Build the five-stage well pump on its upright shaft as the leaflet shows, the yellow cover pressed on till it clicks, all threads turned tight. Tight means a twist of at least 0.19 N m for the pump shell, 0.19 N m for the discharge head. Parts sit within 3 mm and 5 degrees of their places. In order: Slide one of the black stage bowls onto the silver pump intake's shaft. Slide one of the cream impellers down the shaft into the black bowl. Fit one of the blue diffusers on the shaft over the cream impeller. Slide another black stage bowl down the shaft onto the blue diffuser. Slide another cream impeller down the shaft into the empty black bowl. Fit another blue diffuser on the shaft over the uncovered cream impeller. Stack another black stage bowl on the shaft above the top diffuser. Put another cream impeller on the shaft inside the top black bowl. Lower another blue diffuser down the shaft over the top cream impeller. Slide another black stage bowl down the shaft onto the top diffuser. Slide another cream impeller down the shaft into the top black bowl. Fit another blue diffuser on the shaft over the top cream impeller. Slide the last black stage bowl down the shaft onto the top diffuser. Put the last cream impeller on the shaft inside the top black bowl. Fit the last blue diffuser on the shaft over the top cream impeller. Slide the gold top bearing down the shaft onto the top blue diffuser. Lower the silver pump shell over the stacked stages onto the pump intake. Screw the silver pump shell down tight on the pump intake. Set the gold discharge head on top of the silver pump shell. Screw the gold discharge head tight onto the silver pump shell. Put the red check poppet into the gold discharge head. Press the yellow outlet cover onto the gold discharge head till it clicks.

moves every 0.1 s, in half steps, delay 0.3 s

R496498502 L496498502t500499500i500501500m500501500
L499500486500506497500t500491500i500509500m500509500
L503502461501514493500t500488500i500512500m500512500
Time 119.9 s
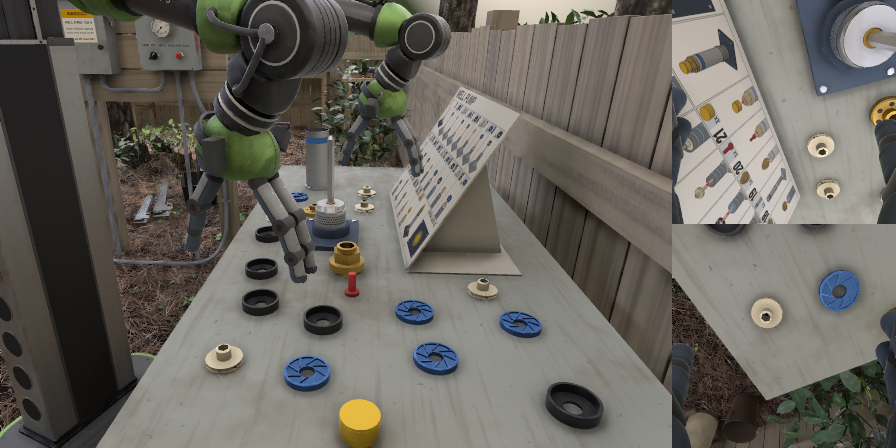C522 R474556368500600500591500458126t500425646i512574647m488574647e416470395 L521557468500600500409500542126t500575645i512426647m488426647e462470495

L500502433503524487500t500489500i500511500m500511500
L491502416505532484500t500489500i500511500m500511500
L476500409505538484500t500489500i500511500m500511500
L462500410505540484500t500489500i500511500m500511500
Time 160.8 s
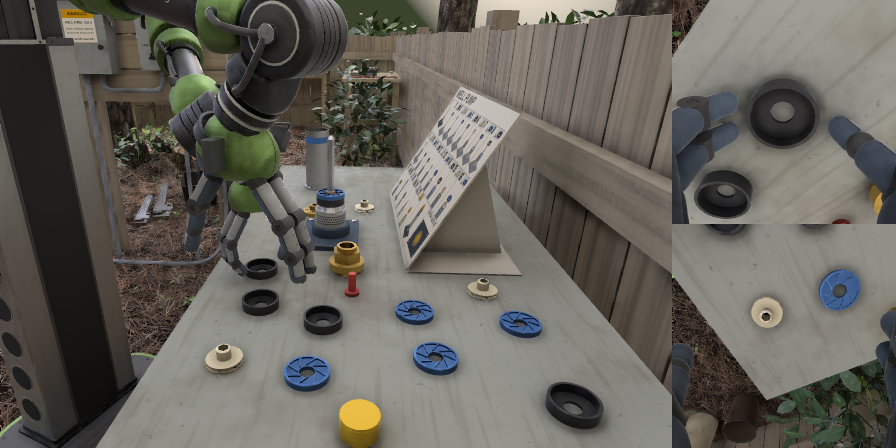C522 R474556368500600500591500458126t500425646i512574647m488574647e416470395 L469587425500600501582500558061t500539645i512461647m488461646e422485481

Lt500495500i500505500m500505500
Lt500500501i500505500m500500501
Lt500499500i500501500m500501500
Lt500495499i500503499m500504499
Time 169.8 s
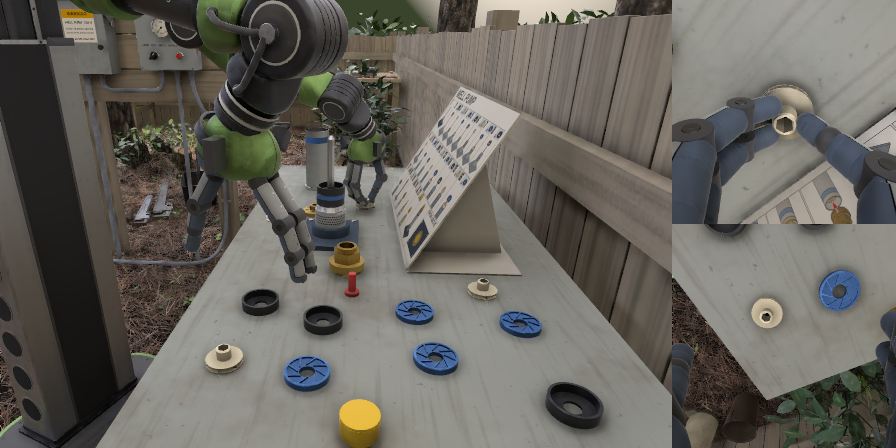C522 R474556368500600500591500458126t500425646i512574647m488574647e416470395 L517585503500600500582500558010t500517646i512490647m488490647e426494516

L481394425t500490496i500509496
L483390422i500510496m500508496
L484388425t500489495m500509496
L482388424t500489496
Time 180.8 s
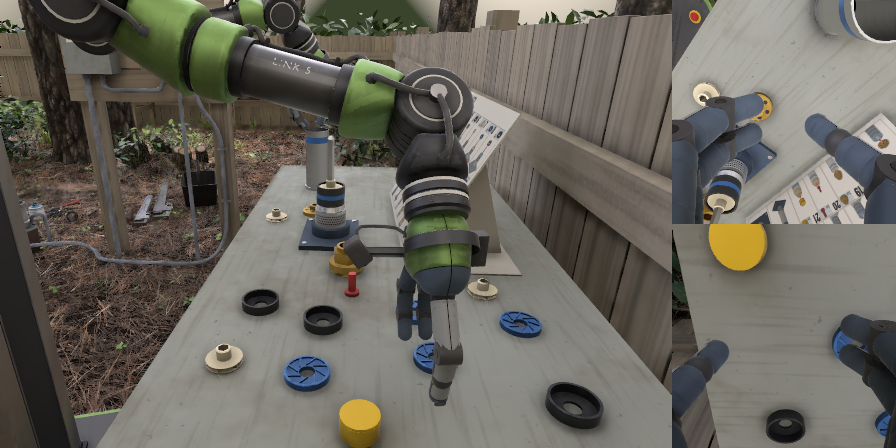C522 R526575350500600500491500600078t500452646i512547647m488547647e441490379 L484545519500600500581500558029t500524645i512477647m488477646e386497493

B511473557
B509476550
B507480542
B506484533
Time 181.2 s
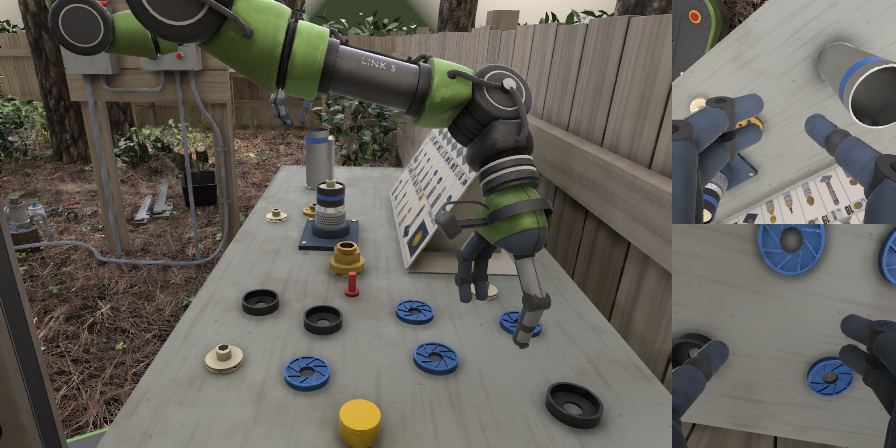C522 R549575371500600500471500596078t500452646i512547647m488547647e460490382 L474545528500600500568500573029t500524645i512477647m488477646e383497483

B505488524
B503492515
hold
hold
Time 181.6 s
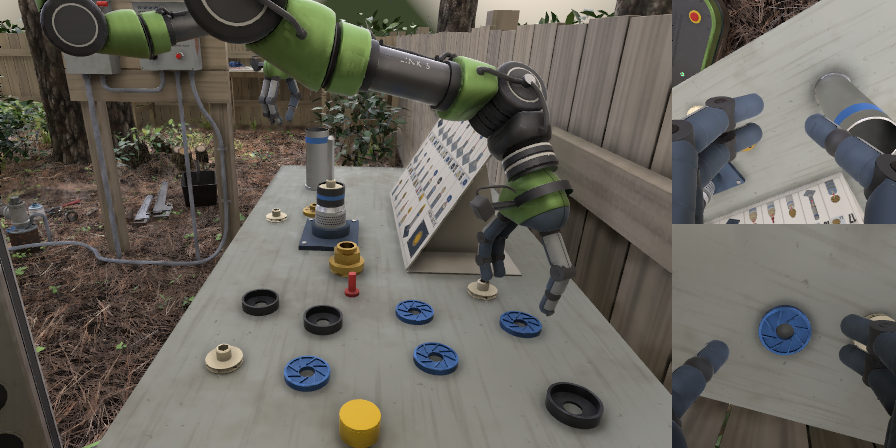C522 R560575385500600500460500591078t500452646i512547647m488547647e472490386 L467545532500600500559500581029t500524645i512477647m488477646e382497476

hold
hold
hold
hold
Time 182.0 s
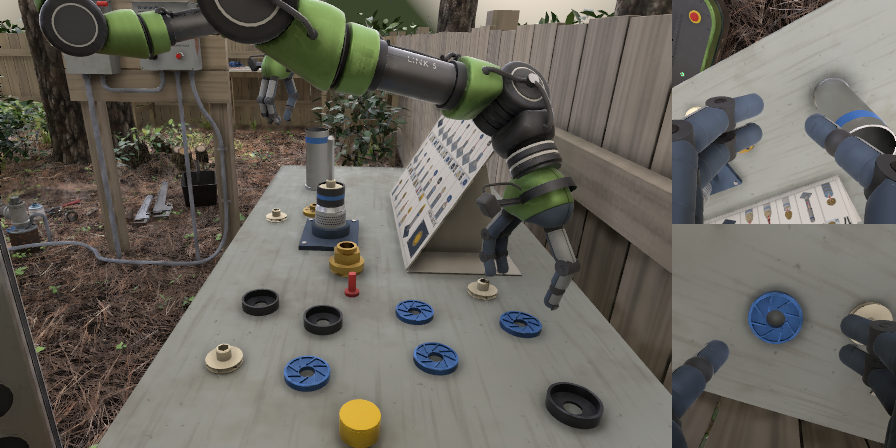C522 R562575388500600500458500591078t500452646i512547647m488547647e474490387 L466545533500600500557500582029t500524645i512477647m488477646e382497474

R501520496t500504498i500495497m500495497
R502538494
R501550493t500505496i500493494m500493494
R502550494t500506493i500495493m500495493
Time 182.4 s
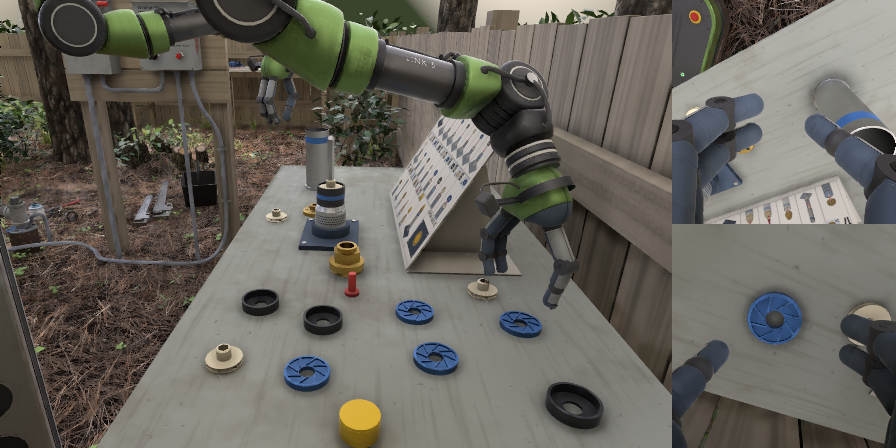C522 R562575388500600500458500591078t500452646i512547646m488547646e474490387 L466545533500600500557500582029t500524645i512477647m488477646e382497474

R502544494t500506493i500495493m500495493
R501540496t500505493i500496493m500496493
R501532496t500505493i500496493m500496493
R500528497t500505494i500496495m500496495
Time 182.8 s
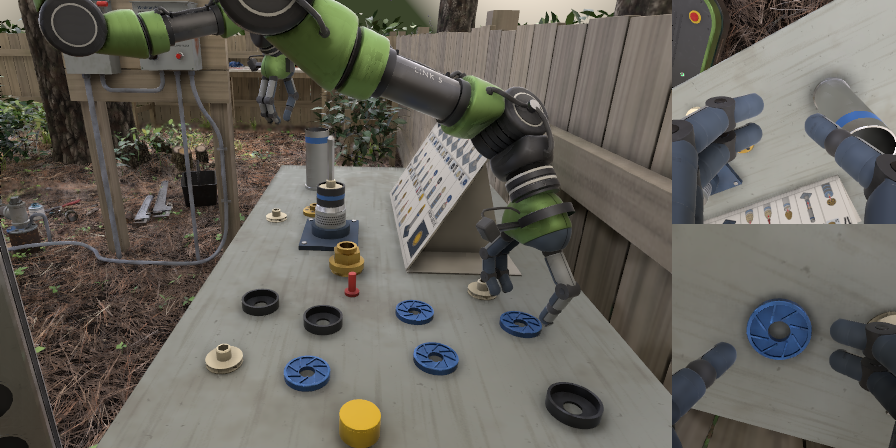C522 R562584386500600500458500591061t500459640i512538639m488538639e479488388 L466545533500600500557500582029t500524645i512477647m488477646e382497474

R498520499t500505495i500495497m500495497
R498512499t500504497i500495499m500495499
Rt500504498
Rt500501500i500499500m500495500
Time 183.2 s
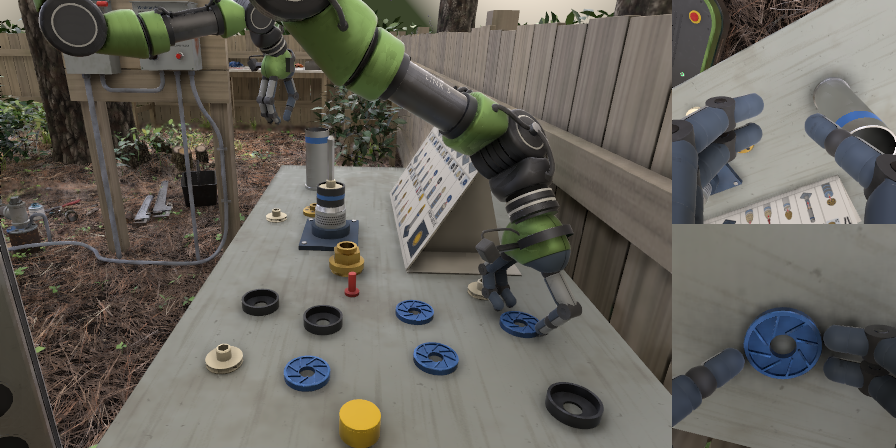C522 R563590386500600500458500591049t500466632i512532631m488532631e486484389 L466545533500600500557500582029t500524645i512477647m488477646e382497474

Rt500501500m500499500
Rt500504499i500497499m500498499
hold
Rm500497499
Rt500504499i500497499m500497499
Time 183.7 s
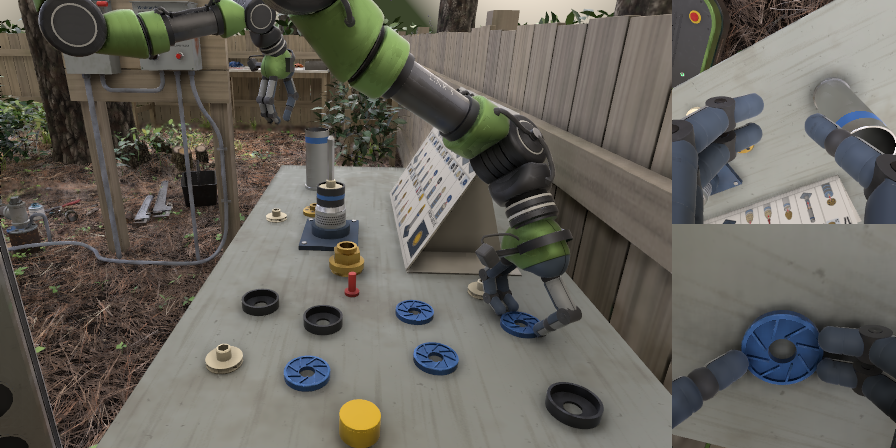C522 R563591386500600500458500591043t500468630i512529631m488528631e488483389 L466545533500600500557500582029t500524645i512477647m488477646e382497474

Ri500496499m500496499
R496498499t500504499
R496496499t500505499i500495499
R496494499t500506498m500495498
R497490500i500494498
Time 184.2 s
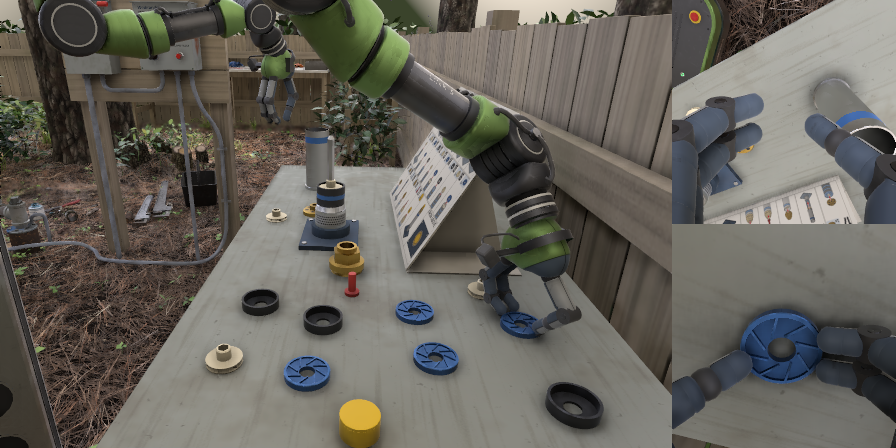C522 R563591386500600500458500591040t500471629i512528630m488527630e488483389 L466545533500600500557500582029t500524645i512477647m488477646e382497474

R497480500t500507497m500494498
R495470503
R484460510500496500500
R471452523500492500500
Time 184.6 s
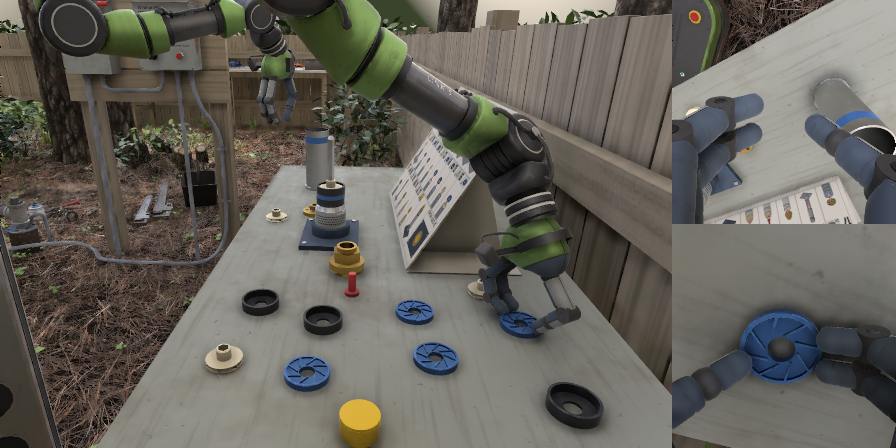C522 R563591386500600500458500591040t500471629i512528631m488527630e487484389 L466545533500600500557500582029t500524645i512477647m488477646e382497474

R452444541500486500500
R435436558500482500500
R422432571500476500500
R416432579500474500500
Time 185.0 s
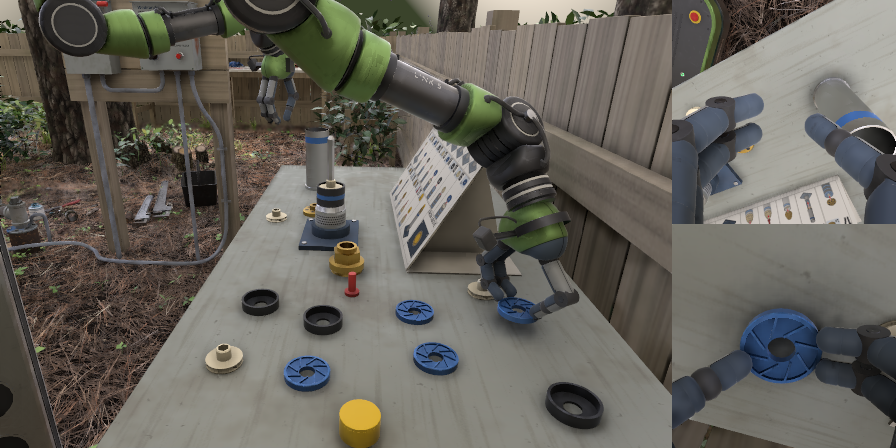C522 R562586387500600500457500590040t500471629i512528631m488527630e478488388 L466545533500600500557500582029t500524645i512477647m488477646e382497474

R412436586502472501500
R414440590502472501500
R418442595502474501500
R421442598500474500500
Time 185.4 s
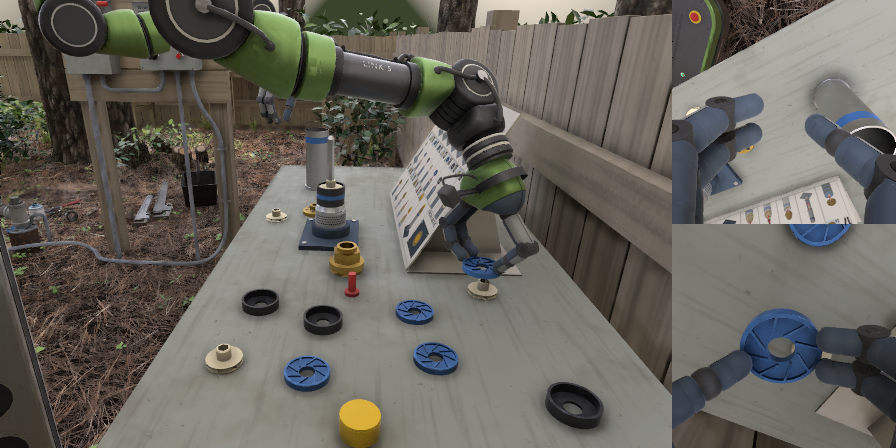C522 R551575397500600500447501585040t500471629i512528631m488527630e460495387 L466545533500600500557500582029t500524645i512477647m488477646e382497474

R425444602500474500500
R430444605502474501500
R434444606502474501500
R438444609502476501500
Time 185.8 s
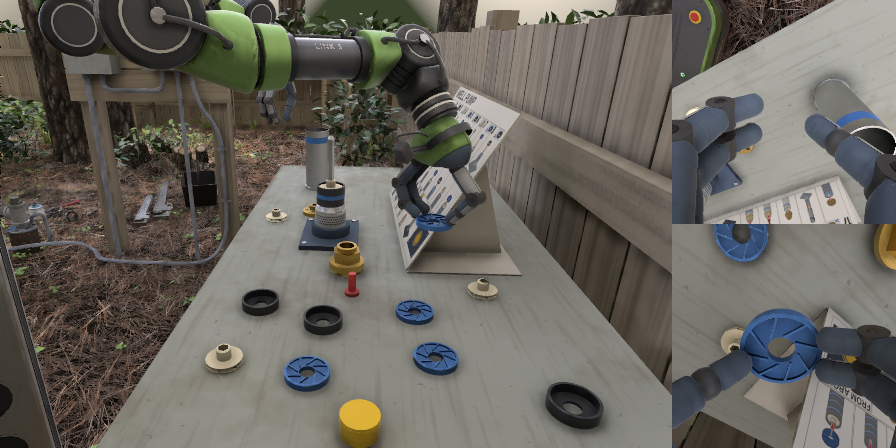C522 R535563415501600500432501574040t500471629i512528631m488527630e448497385 L466545533500600500557500582029t500524645i512477647m488477646e382497474

R438444609502476501500
R438444612502476501500
R436446611500474503500
R436446611502474501500
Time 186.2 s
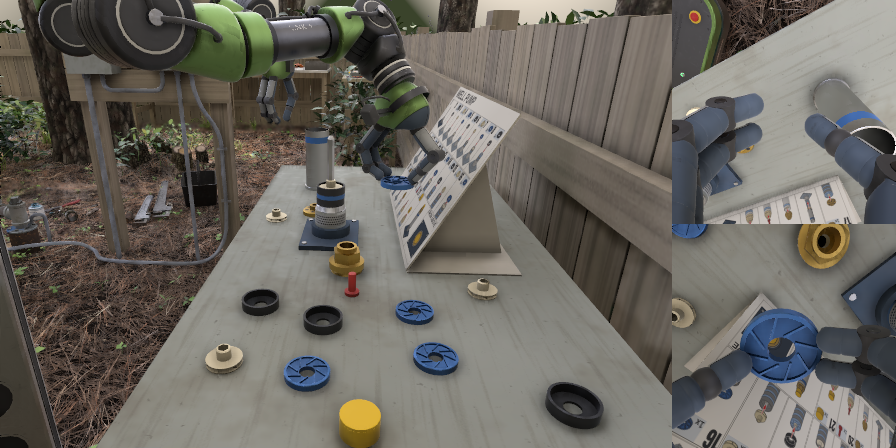C522 R523553433501600500422501562040t500471629i512528631m488527630e445497386 L466545533500600500557500582029t500524645i512477647m488477646e382497474

R436450605500476500500
R438454599500476500500
R445466581500480500500
R457478563502484501500
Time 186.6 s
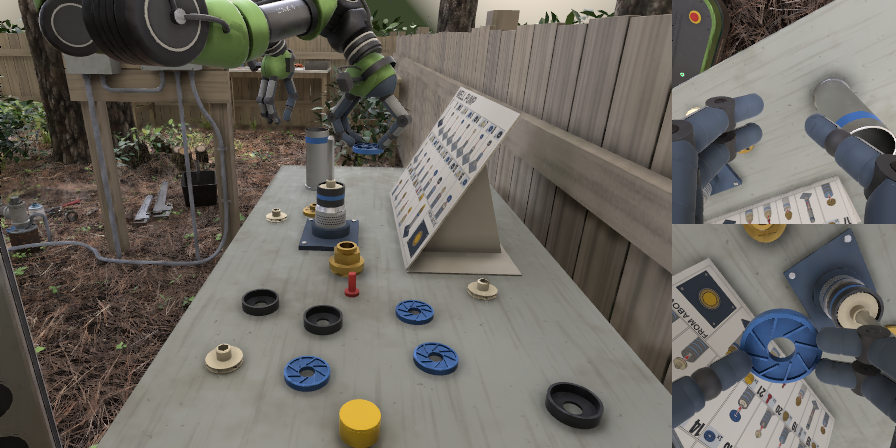C522 R513545451500600500414500551040t500471629i512528630m488527630e447496391 L466545533500600500557500582029t500524645i512477647m488477646e382497474

R473490537
hold
R496498502502498501500
hold
